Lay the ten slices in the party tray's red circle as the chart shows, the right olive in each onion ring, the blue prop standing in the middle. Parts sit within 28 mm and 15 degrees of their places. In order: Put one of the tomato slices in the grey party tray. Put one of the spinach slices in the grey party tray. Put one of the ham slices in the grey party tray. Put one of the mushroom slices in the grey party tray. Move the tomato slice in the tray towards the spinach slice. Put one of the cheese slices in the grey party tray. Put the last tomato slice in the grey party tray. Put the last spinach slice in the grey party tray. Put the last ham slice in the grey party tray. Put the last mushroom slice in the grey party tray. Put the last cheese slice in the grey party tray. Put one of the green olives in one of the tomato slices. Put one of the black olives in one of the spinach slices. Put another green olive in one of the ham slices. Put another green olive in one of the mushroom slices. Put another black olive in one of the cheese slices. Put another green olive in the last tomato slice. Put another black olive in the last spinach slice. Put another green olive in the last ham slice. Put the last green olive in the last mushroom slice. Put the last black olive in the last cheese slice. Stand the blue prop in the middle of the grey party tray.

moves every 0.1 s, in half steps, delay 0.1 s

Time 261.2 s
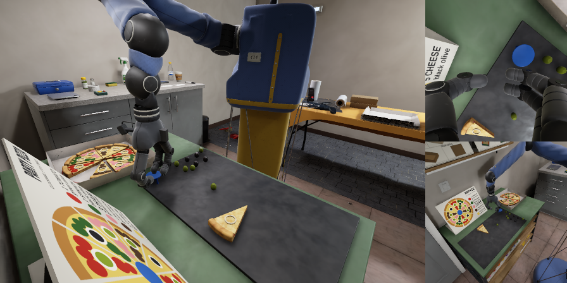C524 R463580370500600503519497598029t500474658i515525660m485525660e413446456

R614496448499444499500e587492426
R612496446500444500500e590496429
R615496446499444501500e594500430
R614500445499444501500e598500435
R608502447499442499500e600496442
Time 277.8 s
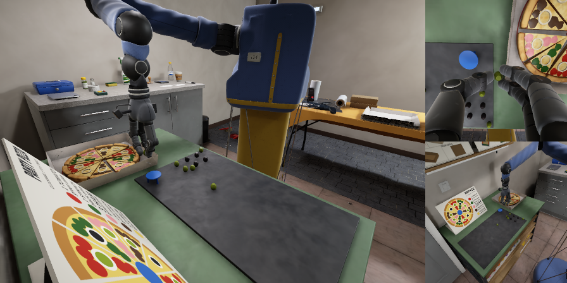C524 R442574403501600500431501572008t500485676i515515678m485514678e389452490

R400496503e483508539
R400496503
R397498503
R398498505
R400498503e491506523
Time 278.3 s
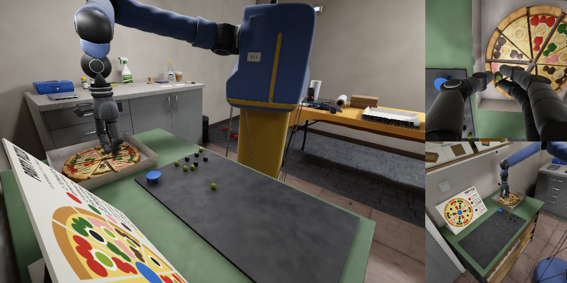C524 R414573403501600500431501572008t500485676i515515678m485514678e384453502

R400500503e496502513
R407506502500500503500e494512511
R418516502e496516504
R443524502
R467526501
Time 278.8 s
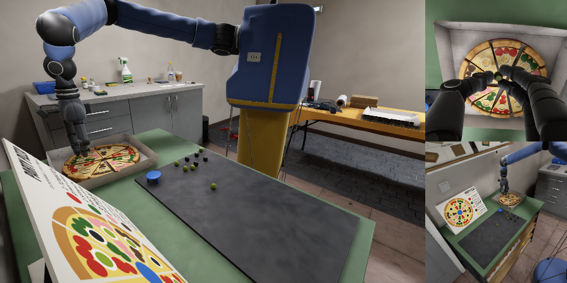C524 R388576404501600500431501572008t500485676i515515678m485515678e382455507

R489518503
hold
hold
hold
hold
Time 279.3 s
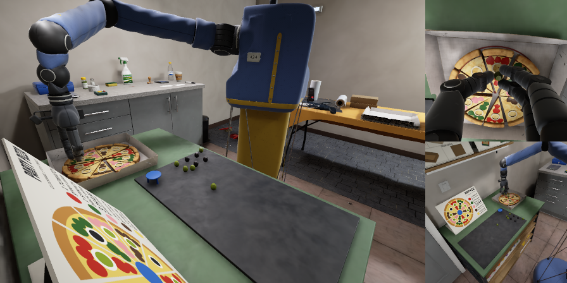C524 R384580404500600500431500572008t500485676i515515678m485515678e382457507

hold
R501516499
R501534499
R501534499
R501522501
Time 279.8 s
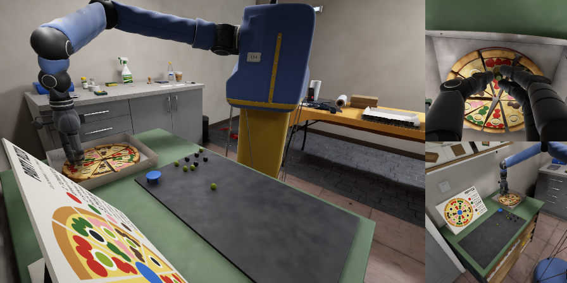C524 R384585404500600500431500572008t500485676i515515678m485515678e382459506

hold
hold
R503498500
hold
Rt500501500
Ri500499500m500499500
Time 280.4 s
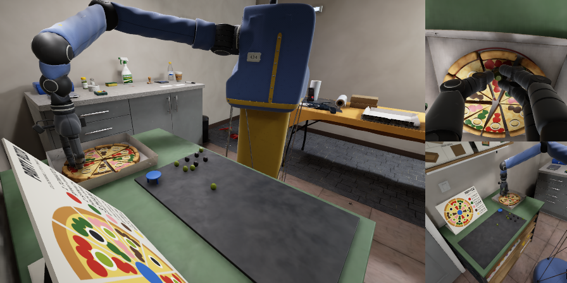C524 R383587404500600500431500572007t500485676i515515678m485514678e382460505

Rt500499500i500501500m500501500
Rt500498500i500502500m500502500
Rt500496500i500504500m500504500
Ri500504500m500504500
Ri500504500m500504500
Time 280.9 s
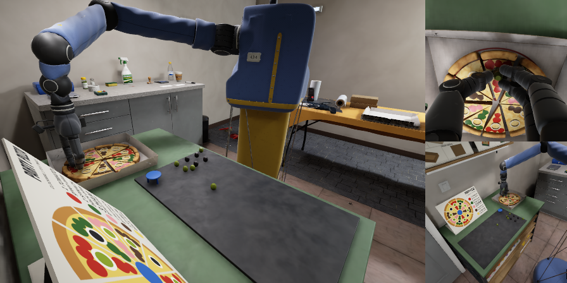C524 R383587404500600500431500572012t500482676i515517677m485516677e382460505

R503494503t500497499i500505500m500505500
R503484503t500491500i500509500m500509500
R504472501
R513454502m500506501
R525442506
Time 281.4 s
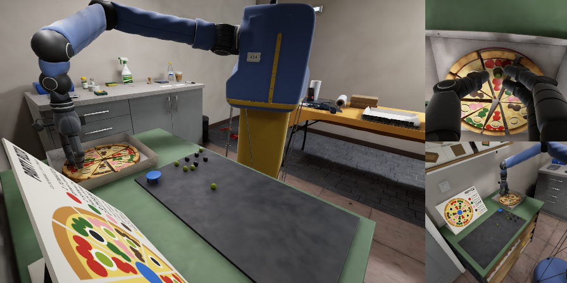C524 R384585404500600500431500572029t500474676i515525678m485525677e382459506

R558450511500502500500t500499500
R589464517500506500500e503484500
R606480520501512499500
R612490520501516499500
R610498521501518499500
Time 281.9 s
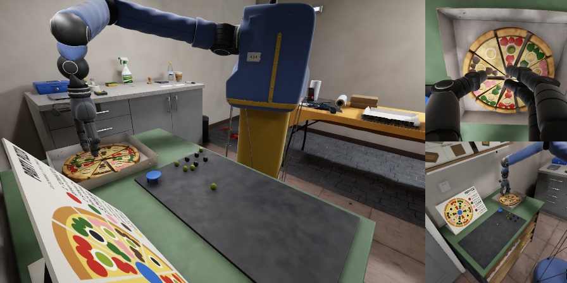C524 R403574407500600499435500576034t500471676i515527678m485527678e382454508

R612498520501518499500e506502480
R610498521501518499500e509498475
R612498520501518499500e509500472
R613498521500518497500e512504466
R610498521500518497500e513502465
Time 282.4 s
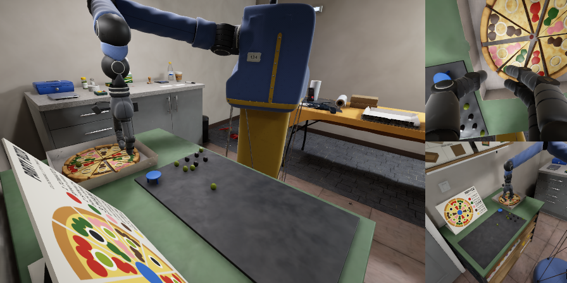C524 R429574412499600500448500585034t500471676i515527678m485527678e384454503

R610498521500516497500e516500459
R613498521501516499500
R613498521501518499500
R609504520501518499500
R599512518500518497500e525508448
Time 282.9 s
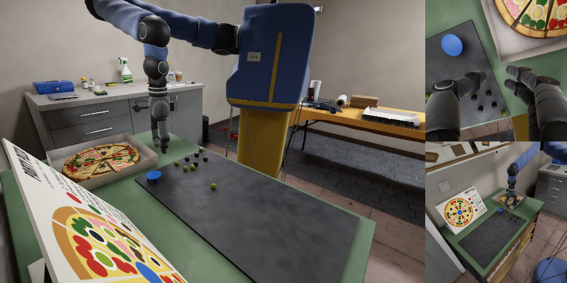C524 R458575417499600500462500592034t500471676i515527678m485527678e389453490

R586522517499516499500
R558530513499514499500
R534534506501510499500
R514520503
R506506503
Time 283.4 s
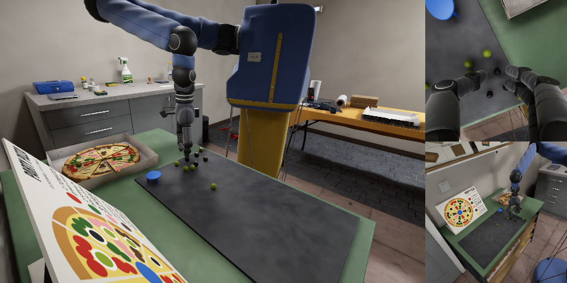C524 R476581420500600500475500597034t500471676i515527678m485527678e395456477

hold
hold
R504506501t500504500i500497500m500495500
R507514501t500511500i500489500m500488500
R506518503t500511501m500487500
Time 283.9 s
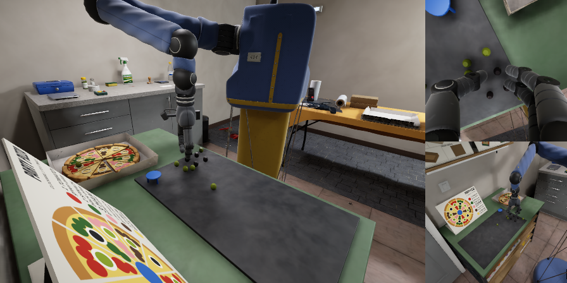C524 R477583420500600500475500597033t500472676i515527678m485527678e395458476

R503518500t500506500i500490500m500494499
R501520501t500504500i500496500m500496499
R503518503t500502499i500500499
R504510501t500504499i500500499m500497500
R503500500t500501499i500499500m500501500
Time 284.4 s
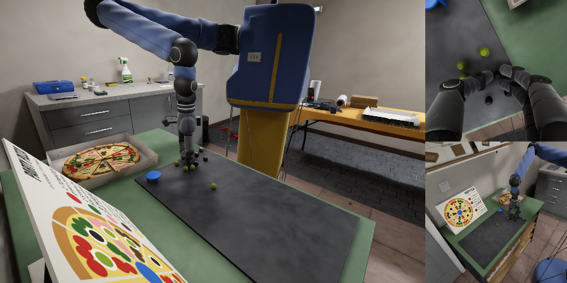C524 R477589420500600501475499597010t500483677i515516678m485515678e395462475

Rt500502499i500498500m500499499
hold
Rm500499500
R503490500t500501500
R503478500e499484507
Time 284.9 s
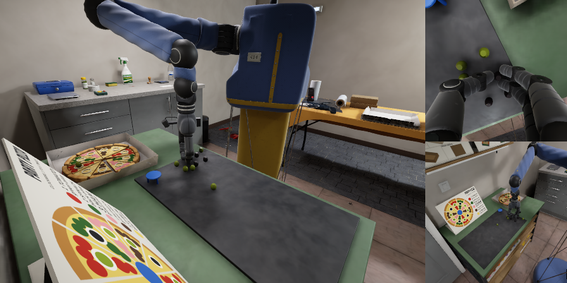C524 R477589420500600500475500597008t500484676i515516677m485514677e395462475

R500458500
R493442501
R463438500500502500500
R429444499500504500500
R401462496500508500500e458486586
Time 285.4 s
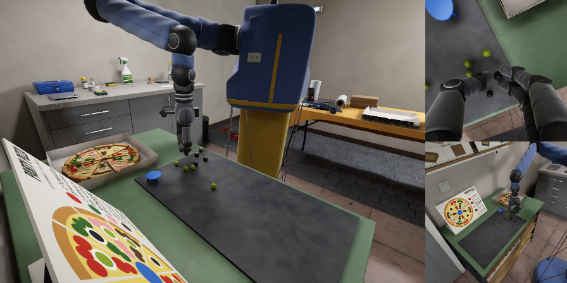C524 R472577420500600500476500597009t500484676i515516677m485515678e391454485

R385482497500508500500i500498500e462496584
R380492494501508501500
R380496494501508501500
R381496496500510503500t500502500
R378498496499510501500e477512565
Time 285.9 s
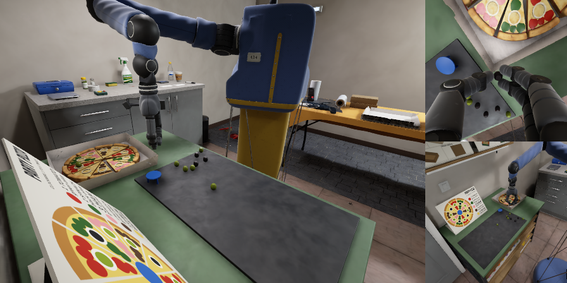C524 R444573419501600500482500598008t500484676i515515678m485514678e384455502

R380496497499508501500e482508556
R381496496500508503500i500497499m500499500e487510544
R380498494500510503500t500502499e488510539
R380498494500510503500
R378496496500508503500
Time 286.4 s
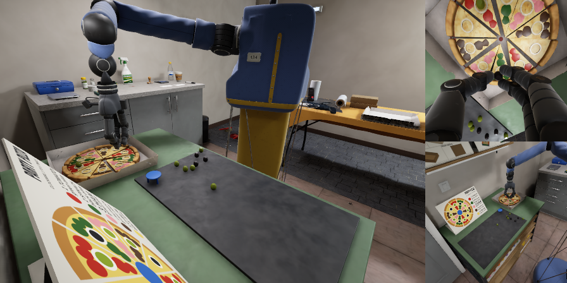C524 R411574418501600500491500600008t500485676i515515678m485514678e379457516

R381498496500508503500
R397506497499510504500
R415516496499510504500e499510499
R442526498
R467528498499504501500
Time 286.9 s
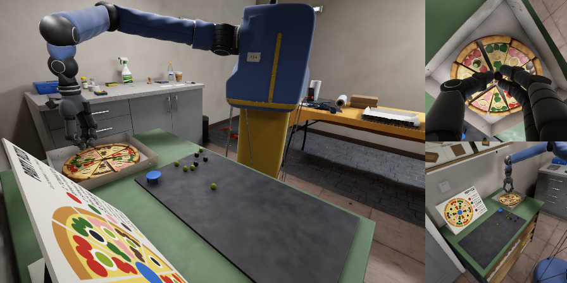C524 R380577417501600500500500600008t500485676i515515678m485514678e378460521

R490518501
hold
hold
R503496500500500503500
hold
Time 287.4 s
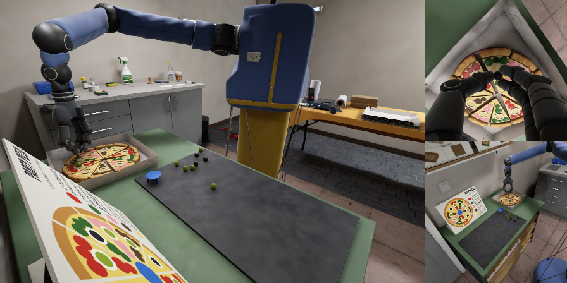C524 R377580417501600500501500600008t500485676i515515678m485514678e378461521

R501508499
R501526499
R500534500
R501528501
R503514500
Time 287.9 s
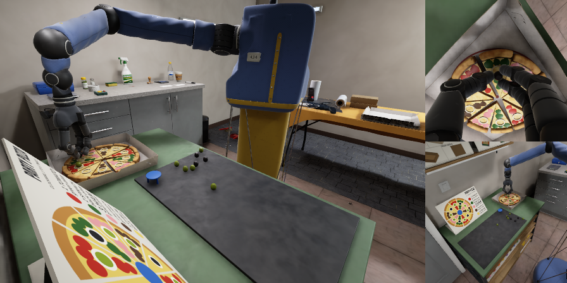C524 R377585417500600500501500600008t500485676i515515678m485514678e378463519

hold
hold
hold
Rt500501500i500499500
Rt500499500i500501500m500501500
Rt500498500i500502500m500503500
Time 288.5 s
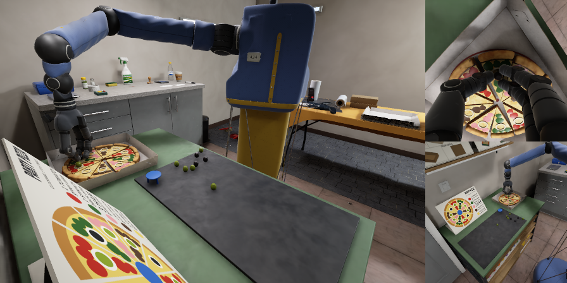C524 R377587416500600500501500600008t500485676i515515678m485514678e378464519

Rt500496500i500504500m500504500
Ri500504500m500504500
Ri500504500m500503500
Rt500498500i500501500m500502500
hold
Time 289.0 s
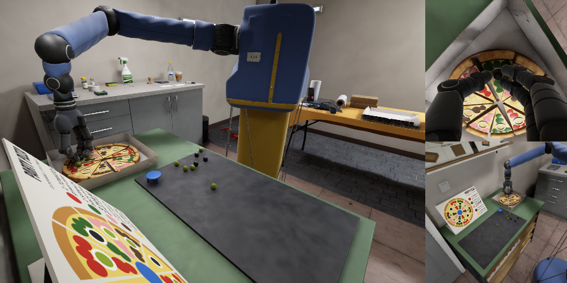C524 R377587416500600500501500600017t500480676i515520678m485519678e378464519

hold
Rt500499500m500501500
Ri500501500
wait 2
R503484503t500492500i500508500m500508500
R504470501i500507500
R511452500e501482504
R527444499500502500500e503478500
R562448498500506500500e503484497
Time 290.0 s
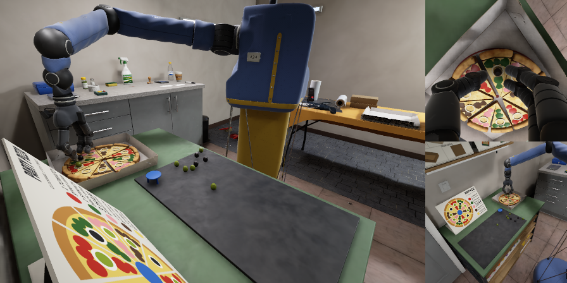C524 R377582416500600500501500600033t500472676i515526678m485527678e378462520

R595464497500512500500e504490487
R616480496501518499500e506492477
R623492494501524499500e509498463
R627498493501526499500e510502456
R629498494500526497500e512502455
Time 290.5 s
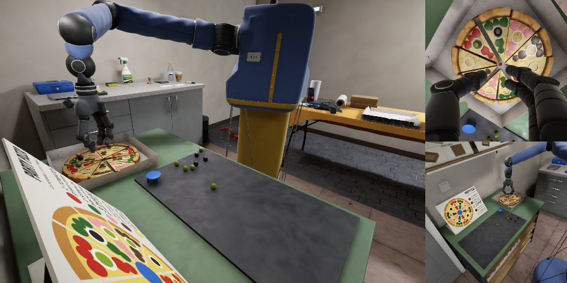C524 R401574415499600500514500599034t500471676i515527678m485528678e379458517

R627498496500528497500e513496453
R629496494499528499500e522476442
R629496494501526499500e526468435
R629496494500526497500e528482434
R627502496500528497500e528500431
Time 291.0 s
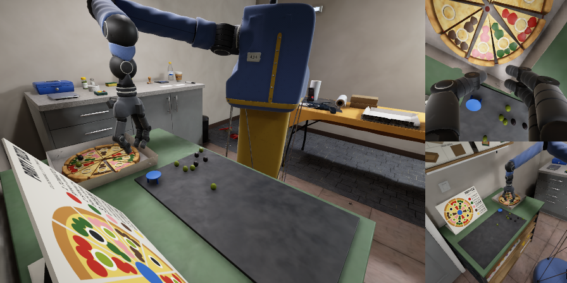C524 R434574413499600500538501592034t500471676i515527678m485528678e384453502

R625504496500528497500e532504427
R610512496501526499500
R592520497500526497500
R562530498500520497500
R533532499499514499500
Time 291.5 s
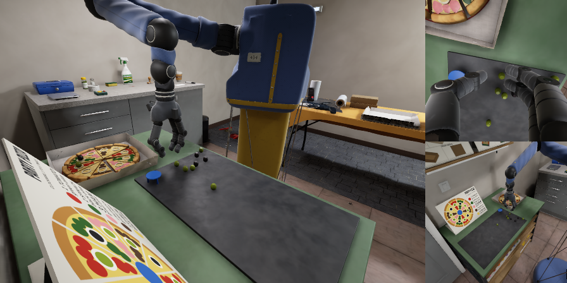C524 R464577411499600500560500580034t500471676i515527678m485528678e393454482

R516522502500508500500
hold
hold
hold
R503516500t500508500i500492500m500492500
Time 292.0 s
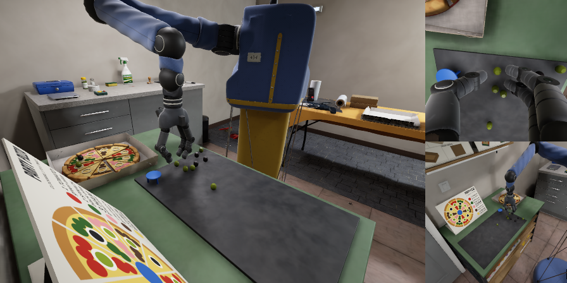C524 R468582411500600500565500576034t500471676i515527678m485528678e394457478

R503532500t500512500i500489500m500489500
R503534500t500512500i500488500m500489500e499518496
R503520500t500501500i500499500m500499500
R504508501t500502499i500498499m500498499
R503500503t500501500i500499500m500500501
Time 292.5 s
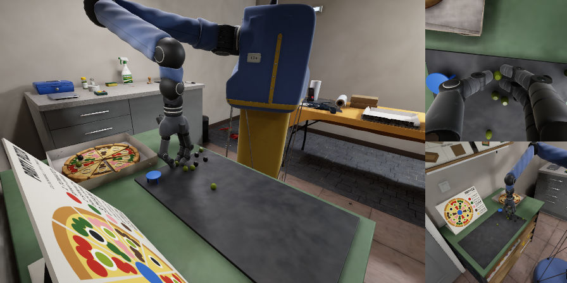C524 R468589411500600500565500576015t500481676i515518678m485519678e395460476

Rt500504499i500497499m500497499
R501498501i500497500m500498500
hold
hold
hold
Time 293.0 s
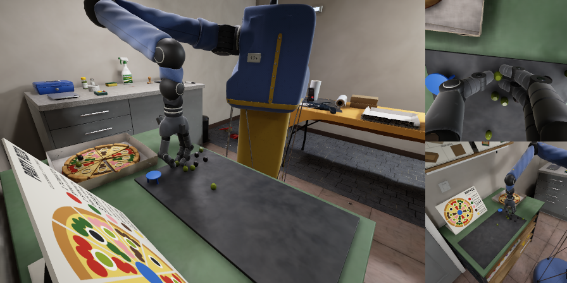C524 R468589411500600500565500576010t500484676i515515678m485516678e395460477

hold
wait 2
R503490500
R501478501
R500458503
R493442504
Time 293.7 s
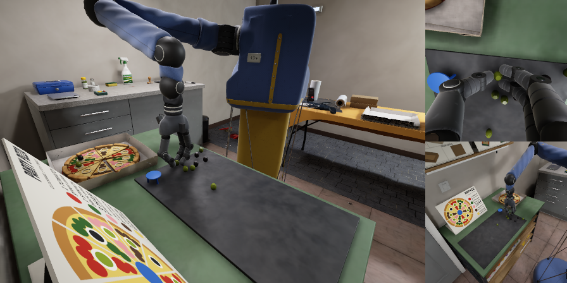C524 R468587411500600500565500576010t500484676i515515678m485516678e394459477

R465438507500502500500
R432446513e468476568
R409464519500504500500e462484582
R399480520500506500500
R398492521500506500500
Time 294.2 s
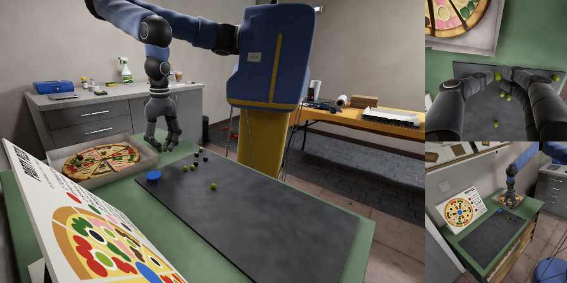C524 R454574414500600499567500575010t500484676i515515678m485516678e389453491

R397494520501506501500
R395496521501506501500e474510570
R398498519500506503500e477508568
R397496520500506503500t500501500e479512565
R397498523500506503500e482514562
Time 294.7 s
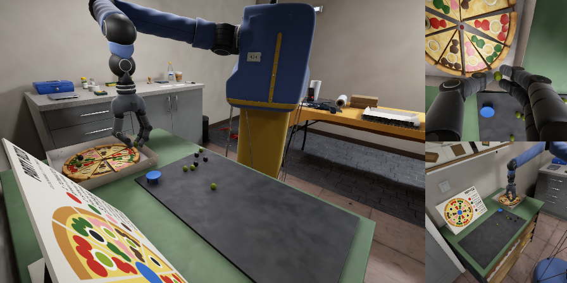C524 R426573419501600500571500571010t500484676i515515678m485516678e381455512

R397496520500506503500e485512556
R397496520499506501500i500498499m500499500e488514551
R397498520501506501500e488516548
R398502521501506501500e491514540
R406508519500506503500e494514528
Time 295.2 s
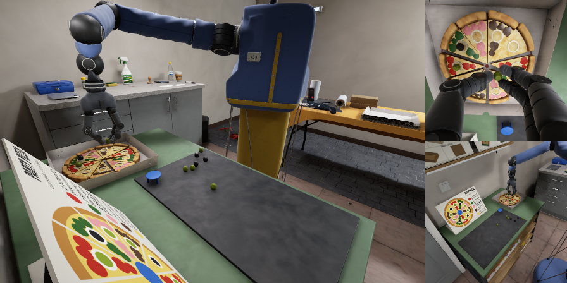C524 R395574425501600500575499566009t500484676i515515678m485515678e377459529

R418514516500506503500t500502500e494514525
R445524512e496518513
R469528508500502503500e499514499
R489518503500502503500m500499500
Ri500497500
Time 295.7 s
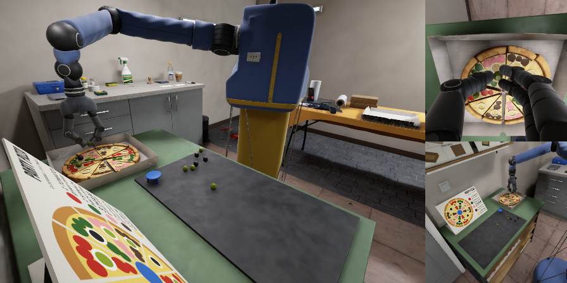C524 R379579429501600500577499564008t500484676i515515678m485515678e376462532

hold
Rt500502499i500497499
hold
hold
R504506499
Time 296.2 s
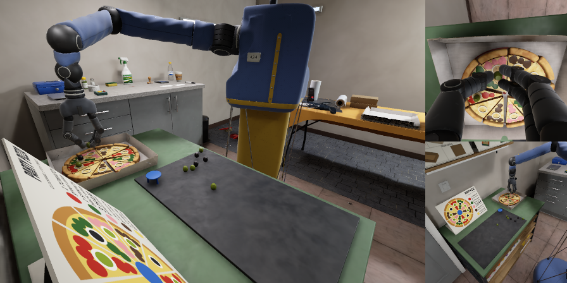C524 R379580429500600500577500563008t500485676i515515678m485515678e376462532

R507514499
R506520500
R504520501
R501520501
R503516500
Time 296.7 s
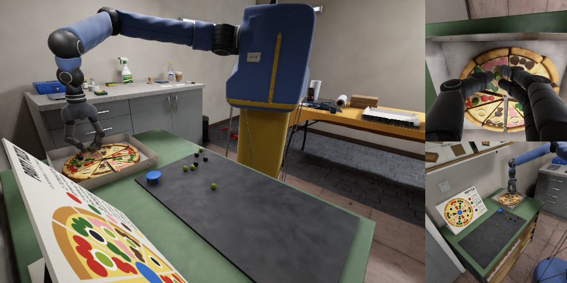C524 R379585428500600500577500563008t500485676i515515678m485515678e376464531

R503508500
hold
hold
Rt500501500i500499500
Rt500501500i500499500
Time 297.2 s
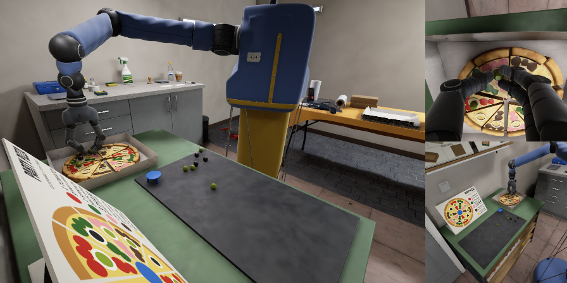C524 R379587428500600500577500563008t500484676i515514677m485514677e376465530

Rt500498500i500502500m500502500
Rt500497500i500503500m500503500
Rt500496500i500504500m500504500
hold
Ri500504501m500504501
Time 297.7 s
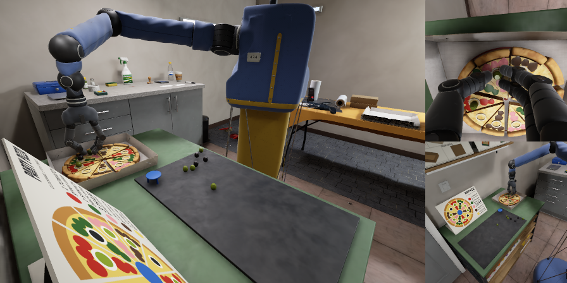C524 R379587428500600500577500563013t500481677i515516677m485516677e376465530

Ri500504501m500502500
R503496503t500496499i500508501m500504500
R503486503t500492500i500512501m500508500
R504470501t500492500i500508501m500508501
R513452502
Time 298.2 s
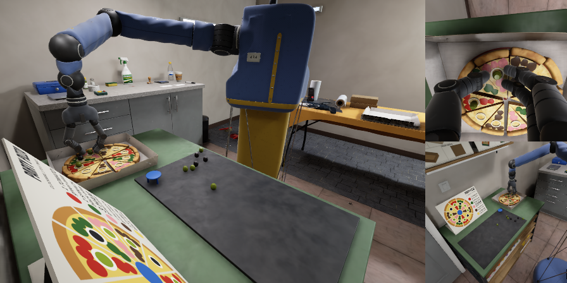C524 R379585428500600500577500563030t500473676i515527678m485525678e376464531

R527442505i500501500e501480507
R561450508500502500500e501480507
R593466512500506500500e501490501
R610482515501508499500e501496493
R614490514501512499500e502498484
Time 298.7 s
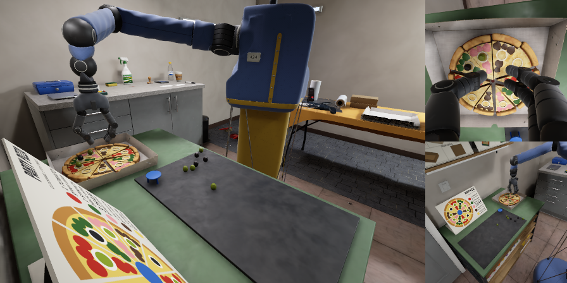C524 R394575430499600499579501561034t500471676i515527678m485527678e376460533

R614496514501514499500e502500479
R616498515501512499500e503498475
R616498515500512497500e506498469
R616498515500514497500e507498462
R616498515500514497500e508496459
